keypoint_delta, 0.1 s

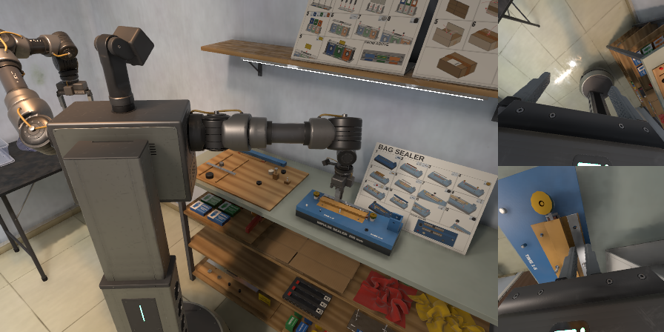R 364 787 1047, 0 100 1, 60 -1 80, 15. L -755 506 1329, 0 100 0, 100 0 3, 110. Base. Camera 864, 0 52 86, 100 1 0

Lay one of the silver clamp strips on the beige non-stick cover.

R500506499503499505496499496 L500500500 B500500500
